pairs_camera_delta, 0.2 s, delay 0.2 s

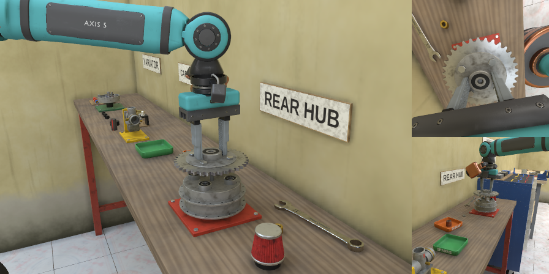R 10 28 742, 3 95 30, -91 15 -38, 44. Camera 385, -3 -95 -30

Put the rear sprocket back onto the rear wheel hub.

position x=+0 y=+9 z=+3 grip=-10
